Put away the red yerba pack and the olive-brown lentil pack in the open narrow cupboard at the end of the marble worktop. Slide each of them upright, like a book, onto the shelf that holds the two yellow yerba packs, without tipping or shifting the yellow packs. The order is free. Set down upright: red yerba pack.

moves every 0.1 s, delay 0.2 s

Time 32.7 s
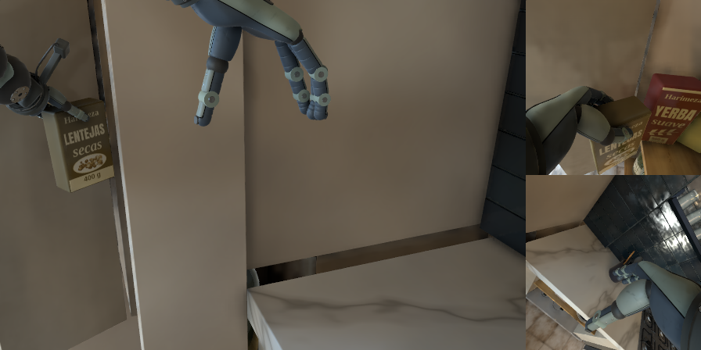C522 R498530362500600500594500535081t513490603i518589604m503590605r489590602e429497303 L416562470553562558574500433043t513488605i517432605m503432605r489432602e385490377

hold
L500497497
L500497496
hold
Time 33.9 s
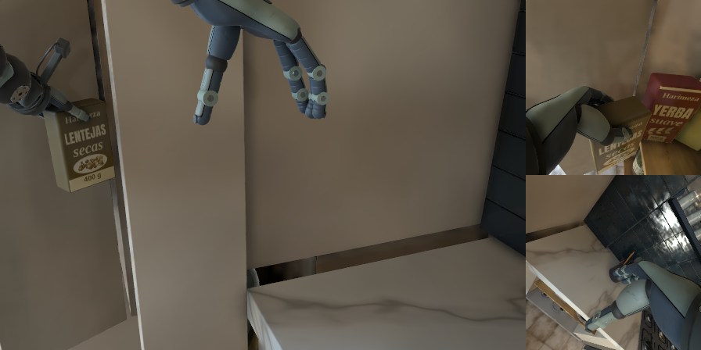C522 R498530362500600500594500535081t513490603i518589604m503590605r489590602e429497303 L419562469555562556571500429043t513488605i517432605m503432605r489432602e384490377

L519501502500515500500e499500511
L519500503500516500500e496500514
L519499503500516500500e495500515
L519498502500516500500e495500515
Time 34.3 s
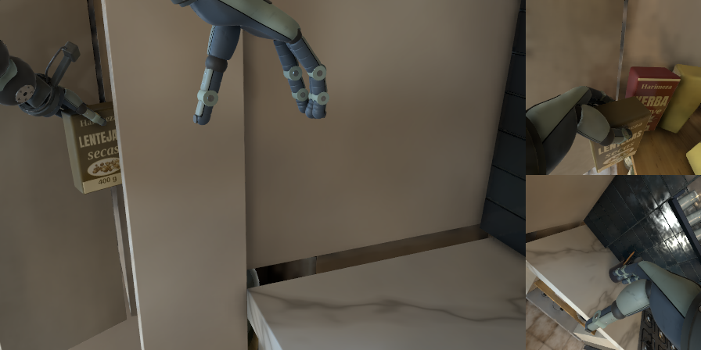C522 R498530362500600500594500535081t513490603i518589604m503590605r489590602e429497303 L426563470564562545557500418043t512488604i517432605m503432605r489432602e384490380

L518498501501515500500e495500516
L518498501501515500500e498501515
L520498502500514500500e504503514
L521497504500513500500e509505513
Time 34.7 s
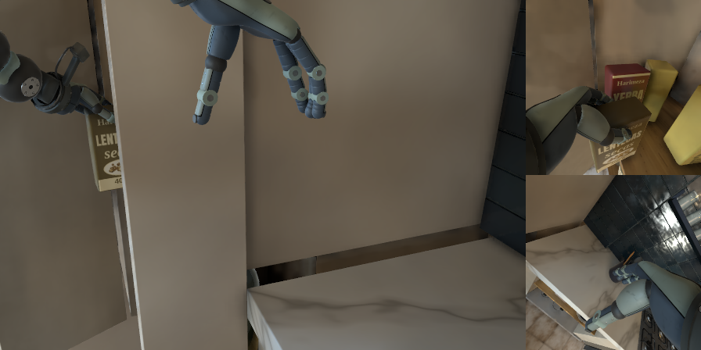C522 R498530362500600500594500535081t513490603i518589604m503590605r489590602e429497302 L436564472573563527534501406043t512488604i517432605m503432605r489432602e381490388

L522498505500510500500e516507510
L523498506500506500500t504468491r500505499e523509506
L521498505500503500500e526509501
L516499503e522509500
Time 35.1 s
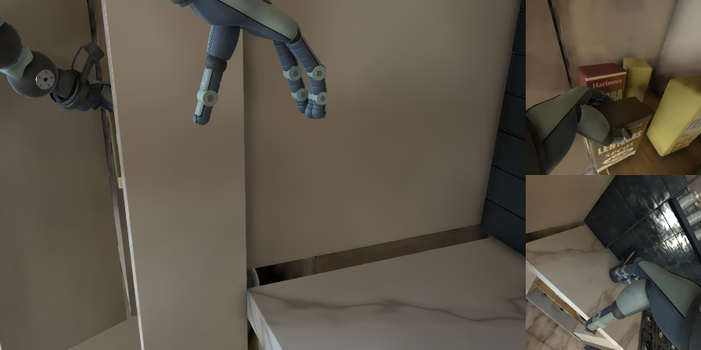C522 R498530362500600500594500535081t513490603i518589604m503590605r489590602e429497302 L445564474576563516521501402043t512488604i517432605m503432605r489432602e384491392

L510501501
L504503499
L499503499
hold
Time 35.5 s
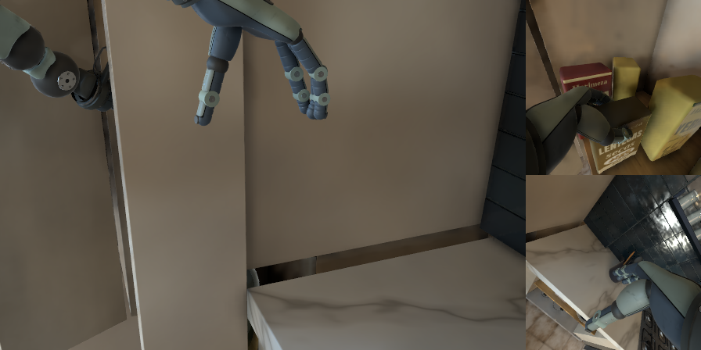C522 R498530362500600500594500535081t513490603i518589604m503590605r489590602e429497302 L452565476576563515519500402043t513488605i517432605m503432605r489432602e393495392

hold
L499499498500500500500
L499500498t501472493i501516498m500508498r500503500
Lt500488498i500507499m500503499r500501500
L499500499t500501500i499500500m500499500r500499500
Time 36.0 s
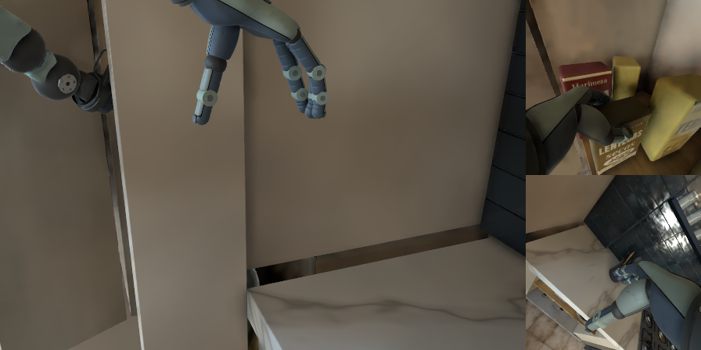C522 R498530362500600500594500535081t513490603i518589604m503590605r489590602e429497303 L452565476577562515519501402044t514488605i518432605m503432605r489432602e393495392

Li499499500
Lm500499500r500499500
Lt500499500i500499500m500499500r500499500
Lt500501500i500497500m500497500r500497500
Lt499505500i500494500m500494500r500494500
Lt499509499i501491500m500492500r500491500
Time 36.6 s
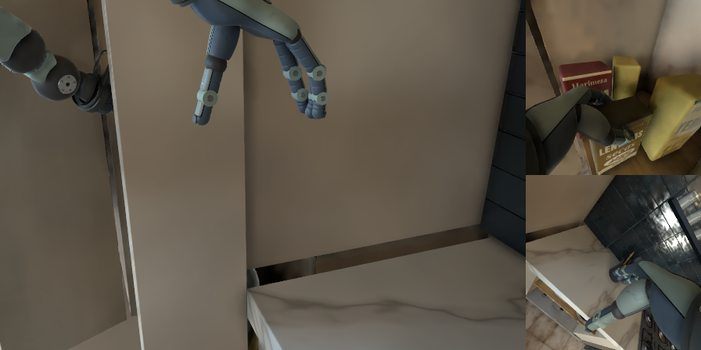C522 R498530362500600500594500535081t513490603i518589604m503590605r489590602e429497303 L452566476577563515519500402049t514492605i517430605m503430605r489431602e393495393

Lt498509499m500493500
Lt499504500i501497500m500497500
Lt499500500r500499500
Li500501500
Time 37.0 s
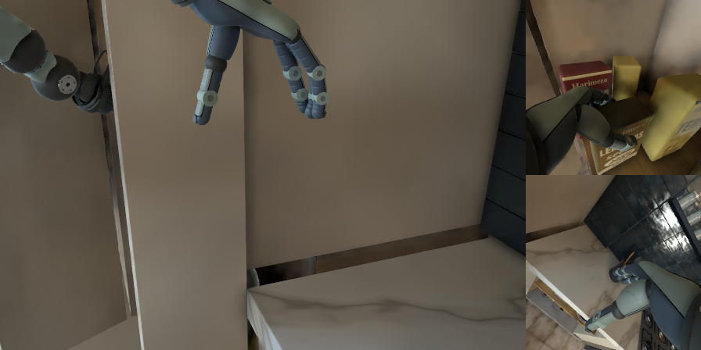C522 R498530362500600500594500535081t513490603i518589604m503590605r489590602e429497303 L452566476576563515519500402066t512501604i518422605m503422605r489422602e393495393

Lt500498500
Li500501500
L499498499
hold
L499498499
L499498498
L494498497
L486499495
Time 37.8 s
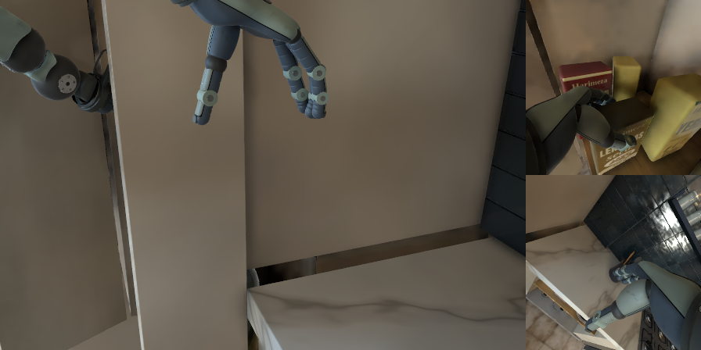C522 R498530362500600500594500535081t513490603i518589604m503590605r489590602e429497303 L452565476577563515519500402064t512499604i518423605m503422605r489422602e393495393

L479499493500499500500e495497493
L474499492500498501500e500498487
L472499491500498501500e504499483
L471499491500498501500e503499485
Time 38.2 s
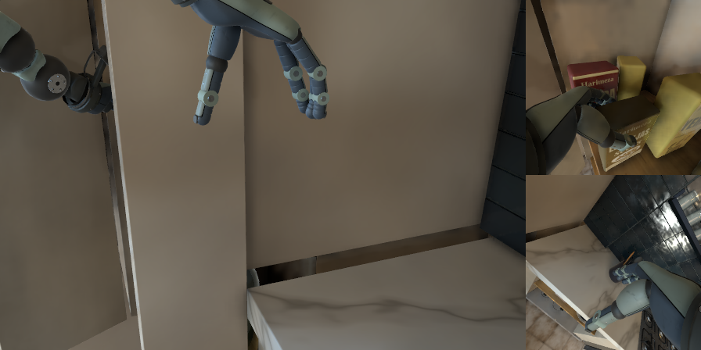C522 R498530362500600500594500535081t513490603i518589604m503590605r489590602e429497303 L445565474576563516520500402064t512499604i518423605m503422605r489422602e391493389

L468504492500496502500e505501487
L467509495499495503500e507502491
L471515502499493504500
L477520511499492505500
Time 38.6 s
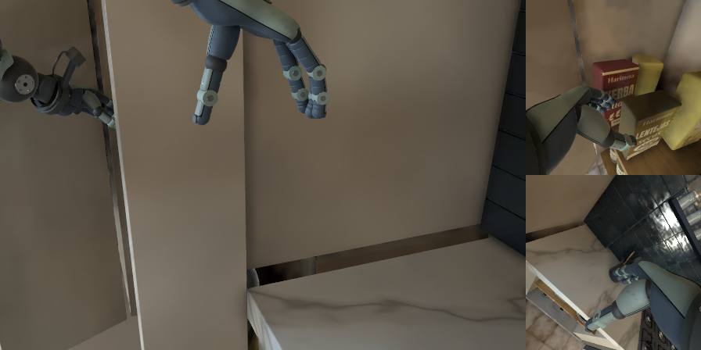C522 R498530362500600500594500535081t513490603i518589604m503590605r489590602e429497303 L434566472574564519524501403064t512499604i518423605m503422605r489422602e392493384

L485522517499491505500
L492522518499491505500
L497518515500493504500
L500512509500496503500
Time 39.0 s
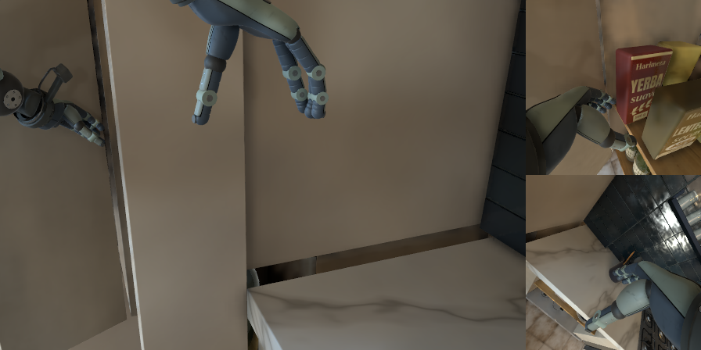C522 R498530362500600500594500535081t513490603i518589604m503590605r489590602e429497303 L424574476567569526534501406064t512499604i518423605m503422605r489422602e397496387

L499506504
L498501500500499500500
hold
hold
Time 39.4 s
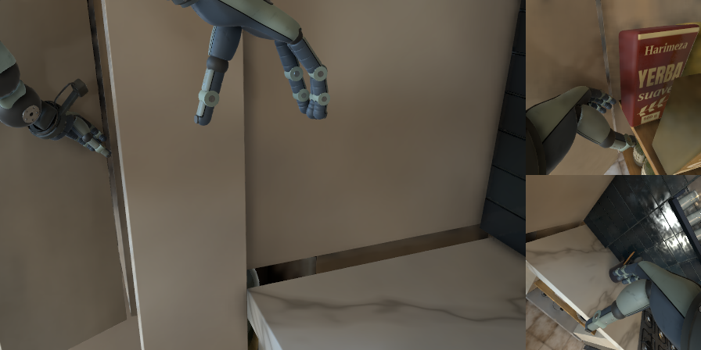C522 R499530362500600500594500535081t513490603i518589604m503590605r489590602e429497303 L423581481562572529541502409064t512499604i518423605m503422605r489422602e403500392

hold
hold
L500499500
L499499500
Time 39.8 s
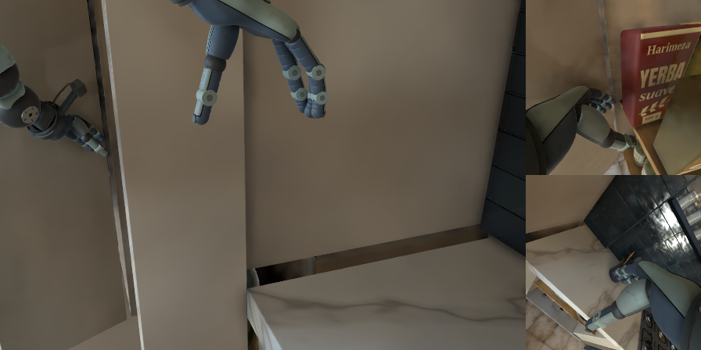C522 R498530362500600500594500535081t513490603i518589604m503590605r489590602e429497303 L423581481562572530541502409064t512499604i518423605m503422605r489422602e403500392

hold
L499499499
hold
hold
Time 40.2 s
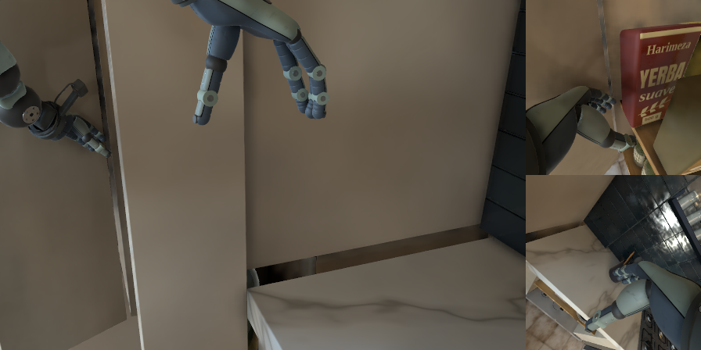C522 R498530362500600500594500535081t513490603i518589604m503590605r489590602e429497303 L423581482562572530541502409064t512499604i518423605m503422605r489422602e403500392

L504499500
L508499502
L510499503
L509499502
L507498501
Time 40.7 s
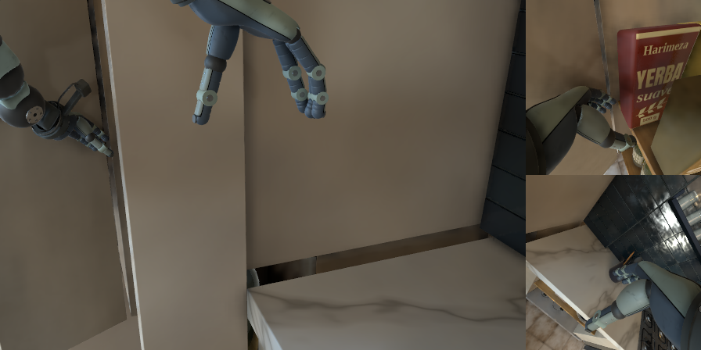C522 R498530362500600500594500535081t513490603i518589604m503590605r489590602e429497303 L425581482562572530541502409064t512499604i518423605m503422605r489422602e404501392

L505498501
L503499500
hold
hold
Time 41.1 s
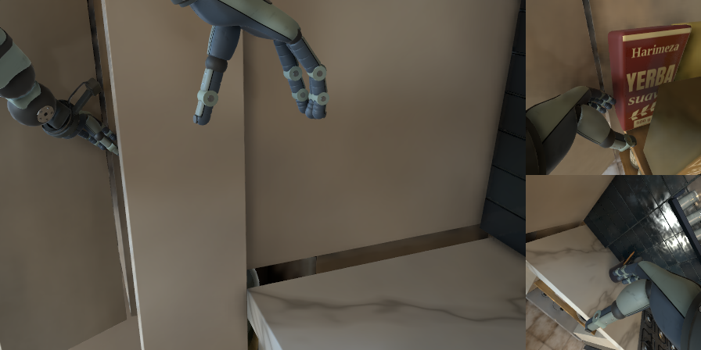C522 R498530362500600500594500535081t513490603i518589604m503590605r489590602e429497303 L428581484562572530542502409064t512499604i517423605m503422605r489422602e406502392

hold
hold
hold
L490499495
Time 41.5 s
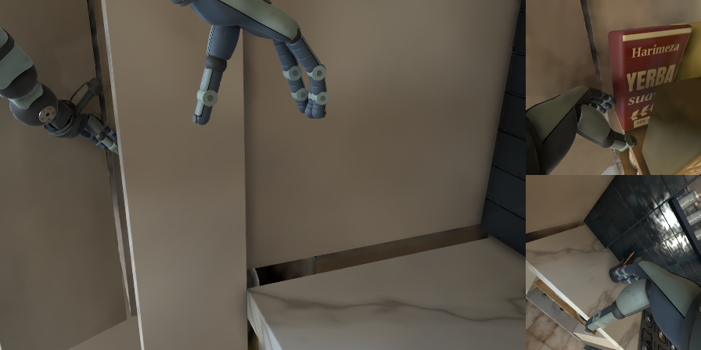C522 R498530362500600500594500535081t513490603i518589604m503590605r489590602e429497303 L429581484562572530541502409064t512499604i518423605m503422605r489422602e406502392

L481499490499500501500
L481500482494499504500
L486501476489498507500
L487502474486498508500
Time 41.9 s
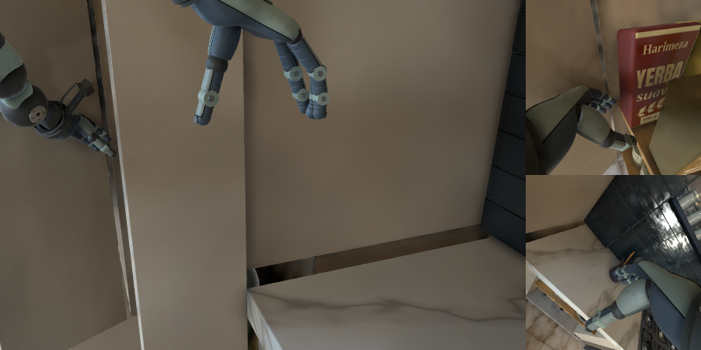C522 R498530362500600499594500535081t513490603i518589604m503590605r489590602e429497303 L423581480560575527542500409064t512499604i518423605m503422605r489422602e403500390

L486503476485498509500
L484504479485498510500
L483504480484498510500
L483503482485499508500
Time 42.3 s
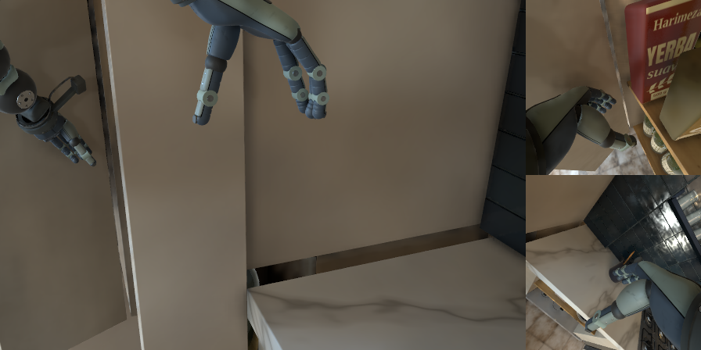C522 R498530362500600500594500535081t513490603i518589604m503590605r489590602e429497303 L417583470549586512546486412064t512499604i518423605m503422605r489422602e399497384

L484502484487499507500
L488501488491499506500
L493501491494500504500e503501499
L496500495497500502500
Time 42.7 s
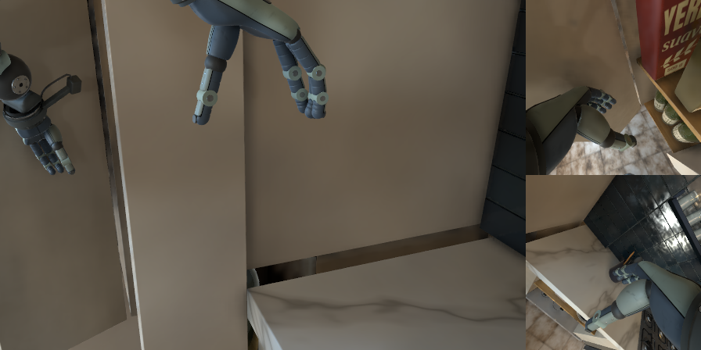C522 R498530362500600500594500535081t513490603i518589604m503590605r489590602e429497303 L411585463539592496550475417064t512499604i518423605m503422605r489422602e396495383

hold
hold
hold
hold
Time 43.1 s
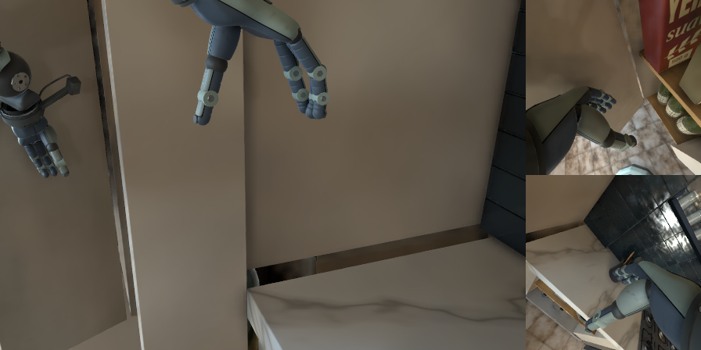C522 R498530362500600500594500535081t513490603i518589604m503590605r489590602e429497303 L410585462537593493550474417064t512499604i518423605m503422605r489422602e397495383

hold
hold
hold
hold
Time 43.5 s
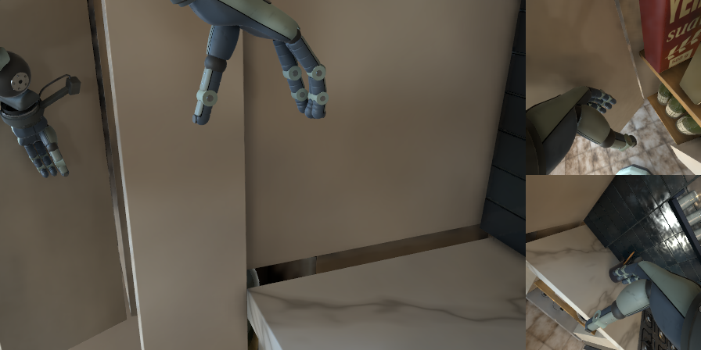C522 R498530362500600500594500535081t513490603i518589604m503590605r489590602e429497303 L410585462537593493550474417064t512499604i518423605m503422605r489422602e397495383

hold
hold
hold
hold
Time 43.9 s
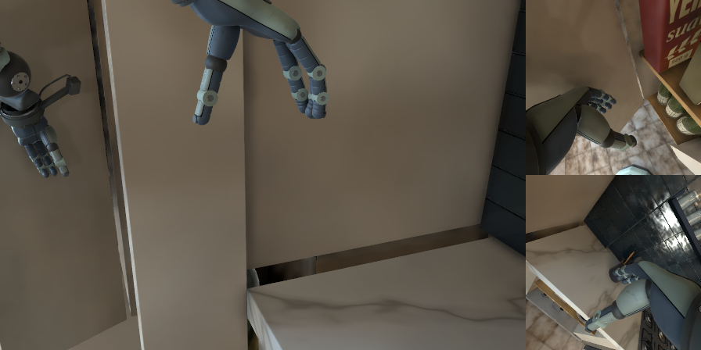C522 R498530362500600500594500535081t513490603i518589604m503590605r489590602e429497303 L410585462537593493550474417064t512499604i518423605m503422605r489422602e397495383

done
